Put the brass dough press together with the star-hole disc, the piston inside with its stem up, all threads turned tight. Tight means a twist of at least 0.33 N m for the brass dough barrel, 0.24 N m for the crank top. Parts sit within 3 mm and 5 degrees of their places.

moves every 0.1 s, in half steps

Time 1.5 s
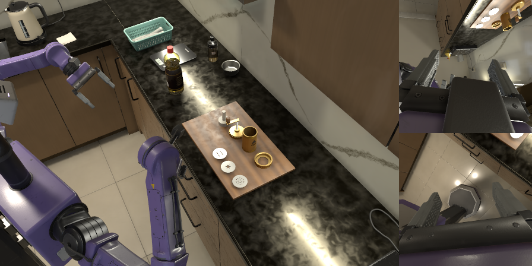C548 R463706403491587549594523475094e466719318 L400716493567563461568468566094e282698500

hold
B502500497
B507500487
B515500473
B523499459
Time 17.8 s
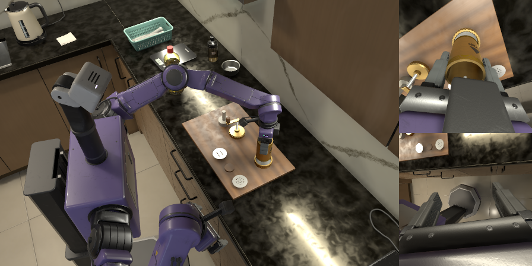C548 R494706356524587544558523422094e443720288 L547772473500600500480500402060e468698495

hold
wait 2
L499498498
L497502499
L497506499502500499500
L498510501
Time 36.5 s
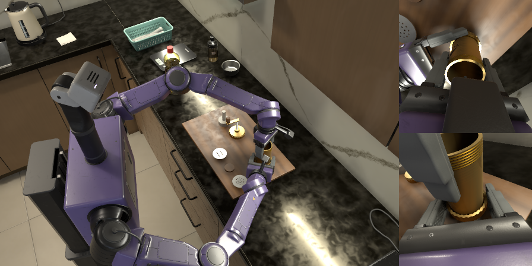C548 R547791475527533590596500471071e492756354 L547779473500600500564500577060e469706500

L500504500500668500500
L500504500500668500500
L500504500500666500500
L500504500500662500500
L500504500500640500500
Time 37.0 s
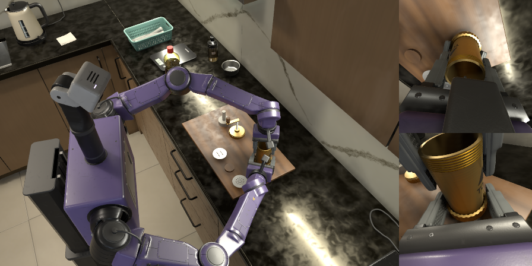C548 R547791475527533590596500471071e492756354 L547779473500600500596500473060e470707501

L500504500500610500500
L500504500500570500500
L500504500500542500500
R500502500497496499500
hold
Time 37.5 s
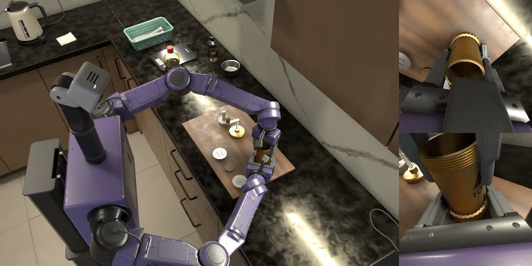C548 R547791475529533590595500470071e492754354 L547779472500600500580500440060e470708501

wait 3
L498502501500506500514
hold
L498498501
L498492501
L498474501
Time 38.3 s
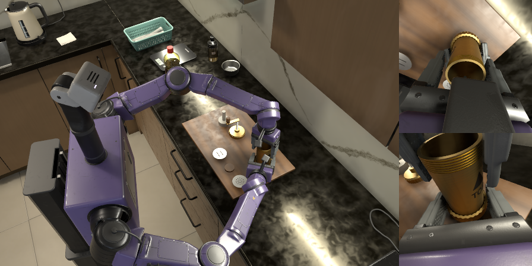C548 R547791475527534590596500471071e492755354 L546779472500600500579500439074e469708501

L501450502
L501426502500500493500
L499412510501498483500
L487416535502496467500e440430572
L473426564502496453500
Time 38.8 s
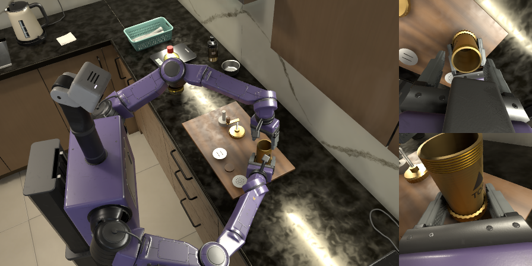C548 R547791475527534590596500471071e492755354 L546766475509600501579493439074e466701505

L453444596503496447500
L436458617505496446466
L424472628507496457500
L416484630511496466500
L413494633512496482500
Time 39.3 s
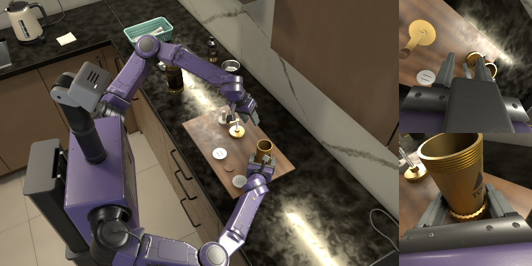C548 R547791475527534590596500471071e492755354 L536759494537593505576473440040e443693530

L410502635511496495500
L406512637509494511500
L404524637505494526500
L407540627499494539500
L413554611493494550500
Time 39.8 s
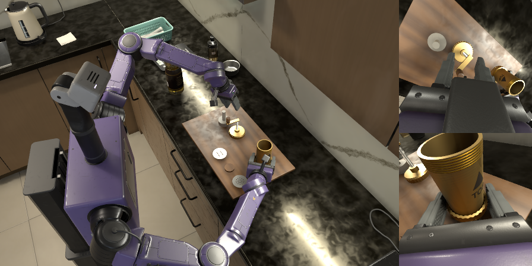C548 R547791475527534590596500471071e492755354 L518762521530595510579481442040e423697542

L429562581486496558500
L447560550480496559500
L468544524481498547500
L482526509
hold
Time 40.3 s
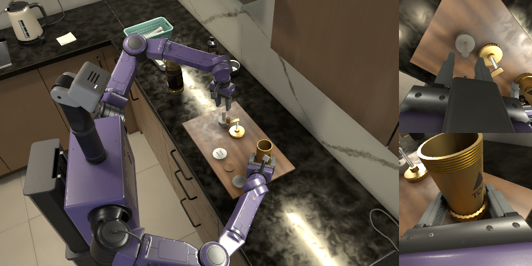C548 R547791475527534590596500471071e492755354 L509771529502600500583499444040e427698542

L497504502499500506500
hold
hold
L504518499
L504534499
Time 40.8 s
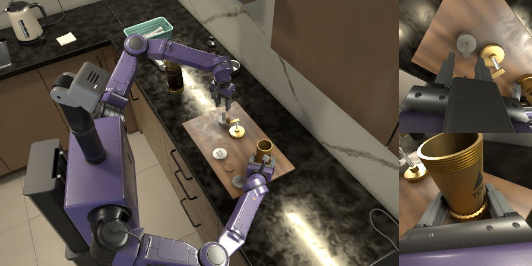C548 R547791475527534590596500471071e492755354 L509772530500600500583500444040e428698541

L504546499
L503544501
L502532499
hold
hold
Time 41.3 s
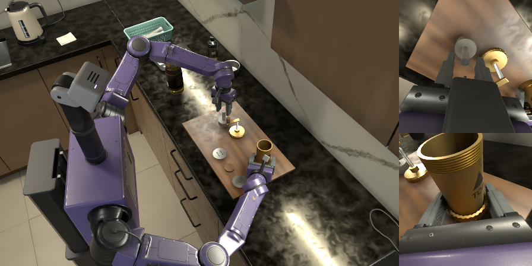C548 R547791475527534590596500471071e492755354 L510778530500600500583500444040e430701541

L500502500500500500472
hold
hold
hold
L500498500
L500486500500500500495
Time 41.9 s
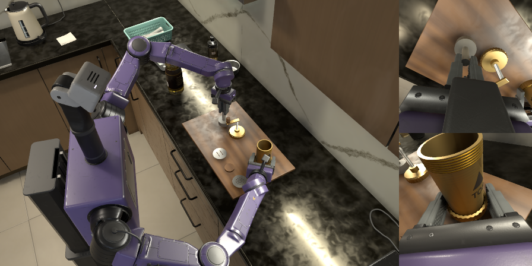C548 R547791475527534590596500471071e492755354 L510778530500600500583500444015e430701542

L500470500
L502440499
L502418499
L502426499
L500450500
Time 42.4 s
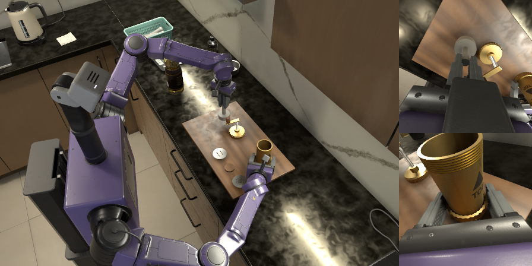C548 R547791475527534590596500471071e492755354 L510767529500600500583500444015e428697541

hold
hold
hold
hold
L503476498
L510452493500498500500
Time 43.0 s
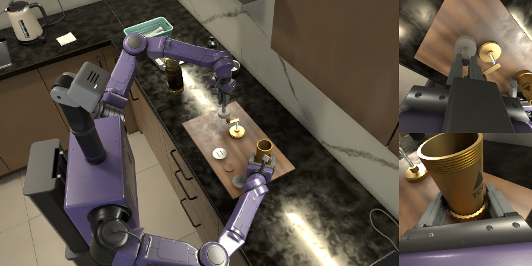C548 R547791475527534590596500471071e492755354 L510765530500600500583500444015e428696540

L529424478
L551410461
L580416439500498500500
L605434420
L619454401500498500500
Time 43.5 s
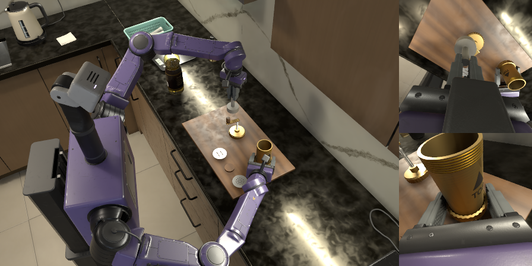C548 R547791475527534590596500471071e492755354 L521750521499600500584501445015e436690532

L621470386
L611480371
L598484358499498498500
L581486347
L565486341
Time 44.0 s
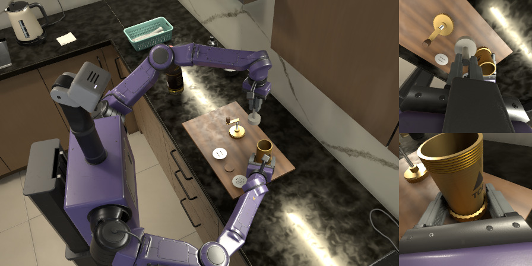C548 R547791475527534590596500471071e492755354 L539746500499600500584501446015e457691513

L550490344499498498500
L539498356
L527510386
L519522420
L511522455
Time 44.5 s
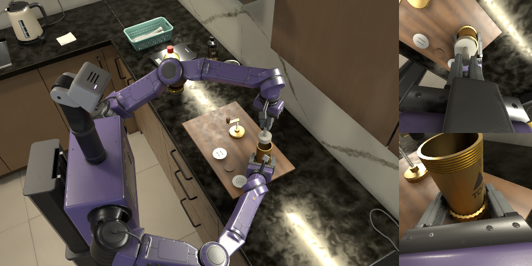C548 R547791475527534590596500471071e492755354 L547747474500600500585500447015e466694497

hold
hold
hold
L500502500
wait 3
L498502501
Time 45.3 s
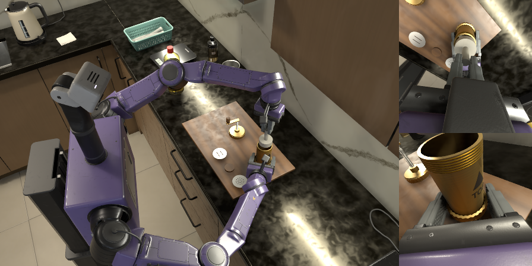C548 R547791475527534590596500471071e492755354 L547749473500600500585500447015e466695495

L497506499
L496510498
L496514498
L497516499
L499516498
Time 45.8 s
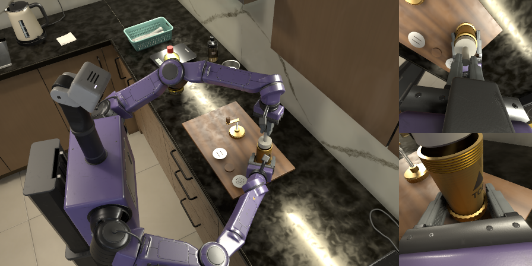C548 R547791475527534590596500471071e492755354 L547751473500600500585500447015e466695496

L500516500
L499516498
L500514500
hold
hold
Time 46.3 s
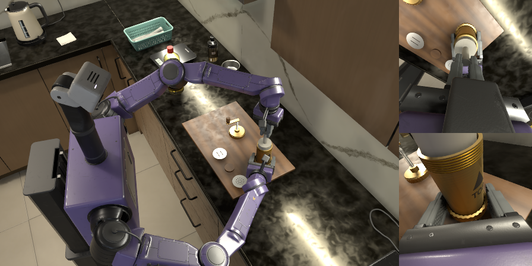C548 R547791475527534590596500471071e492755354 L547753472500600500585500447015e466696497

hold
hold
L500522500
L500544500
L500566500
L500578500e508522509
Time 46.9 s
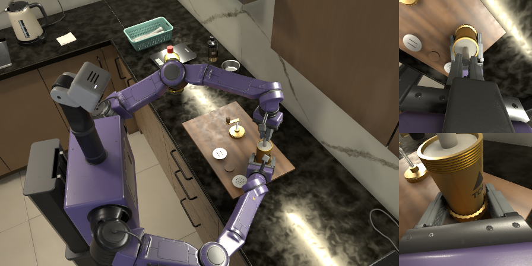C548 R547791475527534590596500471071e492755354 L547759472500600500585500447015e467698498

L500584500502498499500
L499584498
L499578498
L500566500500500500510
L500544500500500500505
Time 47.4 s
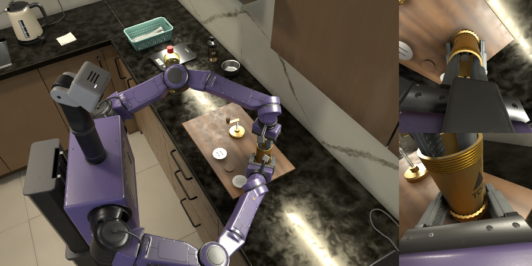C548 R547791475527534590596500471071e492755354 L547773472500600501585500448025e469703499

hold
hold
L500502500
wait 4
L500476500500502500500
L500452500499504498500
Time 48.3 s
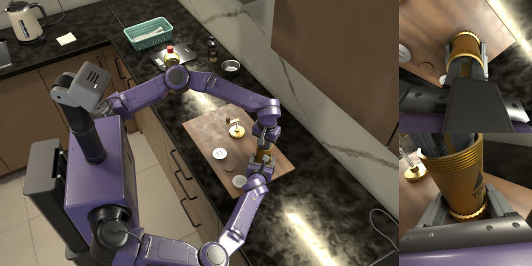C548 R547791475527534590596500471071e492755354 L547775472500600501585500447020e469704500

L501422504499510488500
L500404514499514477500
L487410542502516463500
L472424574503518455540
L452452604506518455540
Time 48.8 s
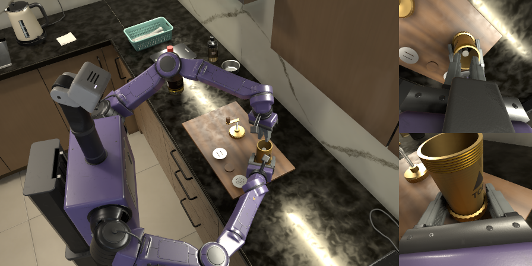C548 R547791475527534590596500471071e492755354 L546761477515599501580488441028e461694509

L436472624509518463540
L426488634512518478536
L419498638512518497500
L417510632511518517500
L421520623506518534500
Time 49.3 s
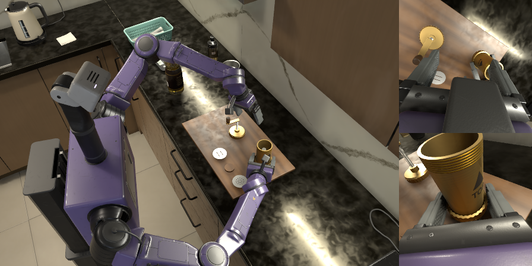C548 R547791475527534590596500471071e492755354 L533757501529595504570481431094e440691530

L432536593499518549500
L448544563493518555500
L467538534492514546500
hold
hold
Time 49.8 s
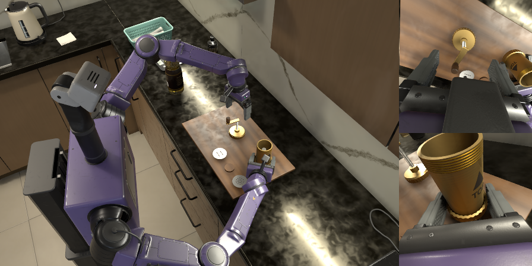C548 R547791475527534590596500471071e492755354 L524763513503600500565499424094e441693531

hold
hold
hold
L500520500500498500500
L500540500500494500500
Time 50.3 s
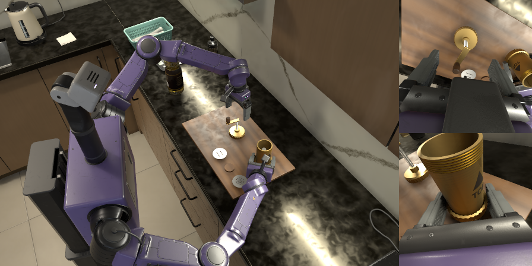C548 R547791475527534590596500471071e492755354 L523765513500600500565500424094e442694531

L499568498501490502500
L499588498501486502500
L499600498
L499606498500492500500
L499606498
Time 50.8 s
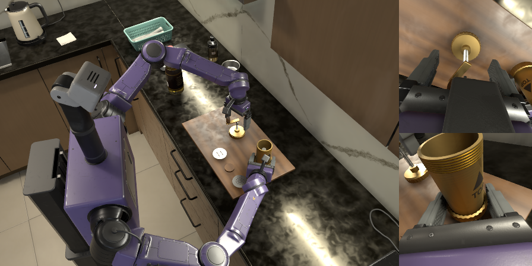C548 R547791475527534590596500471071e492755354 L523781513499600500570501429094e445699532

L499600498
L499584498
L500566500e515524497
L500542500
hold
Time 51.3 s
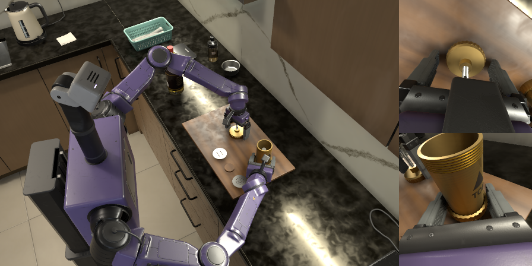C548 R547791475527534590596500471071e492755354 L523794513499600500570501429094e449706532

hold
L500502500500500500470
hold
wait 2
L500498500
L500486500500500500492
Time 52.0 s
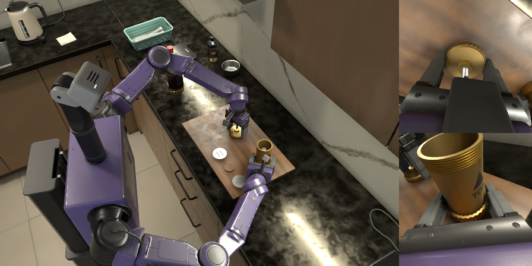C548 R547791475527534590596500471071e492755354 L523795513500600500570500429070e449706532

L500468500
L500438500
L500416500
L500424500
hold
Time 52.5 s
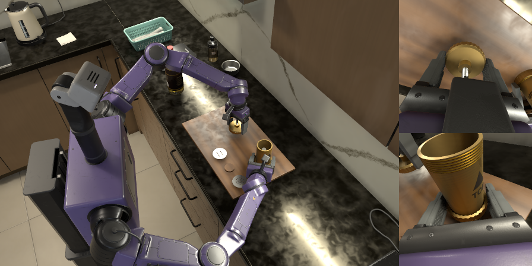C548 R547791475527534590596500471071e492755354 L523787513500600500570500429070e446702532

hold
hold
hold
hold
L502488499500454500500
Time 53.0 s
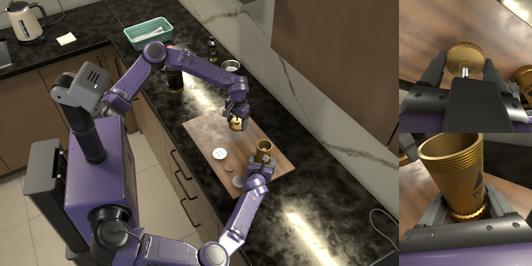C548 R547791475527534590596500471071e492755354 L523783513500600500570500429070e446700532

L503480498500408500500
L504468495500366500500
L506460491500348500500
L508454487500340500500
L513450479500338500500e506472479
